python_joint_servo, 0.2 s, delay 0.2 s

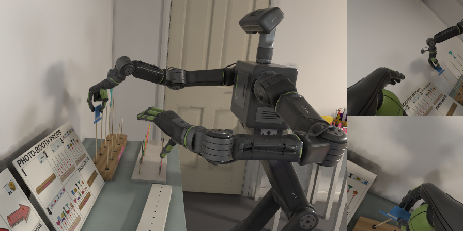R joints 81 2 -63 49 34 -80 55, 697 -40 1058, 4 2 -100, 97 -23 3, 17, tips 15 30 124, 23 63 126, 6 63 125, -10 40 65, -21 38 58. L joints -28 73 31 90 162 -54 -87, 446 423 1107, 55 -56 -62, -43 44 -79, 96, tips 15 12 123, 21 -106 124, 4 -106 125, -13 -107 122, -28 -104 102. Torso joints 470. Base. Camera 452 1234 1371, -6 -97 -24, -100 5 8
right.servo_j([1.420, 0.035, -1.091, 0.850, 0.600, -1.388, 0.952])
right.gripper.move(0.017)
right.move_thumb(0.015, 0.030, 0.124)
right.move_index(0.023, 0.063, 0.126)
right.move_middle(0.006, 0.063, 0.125)
right.move_ring(-0.010, 0.040, 0.065)
right.move_little(-0.021, 0.038, 0.058)
left.servo_j([-0.494, 1.269, 0.538, 1.579, 2.834, -0.941, -1.524])
left.gripper.move(0.096)
left.move_thumb(0.015, 0.012, 0.123)
left.move_index(0.021, -0.106, 0.124)
left.move_middle(0.004, -0.106, 0.125)
left.move_ring(-0.013, -0.107, 0.122)
left.move_little(-0.028, -0.104, 0.102)
torso.move(0.470)
base.move(0.000, 0.000, 0.000)

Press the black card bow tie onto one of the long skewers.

right.servo_j([1.486, 0.035, -1.053, 0.870, 0.626, -1.465, 0.918])
right.gripper.move(0.018)
right.move_thumb(0.015, 0.031, 0.124)
right.move_index(0.023, 0.062, 0.126)
right.move_middle(0.006, 0.064, 0.126)
right.move_ring(-0.010, 0.040, 0.066)
right.move_little(-0.021, 0.039, 0.060)
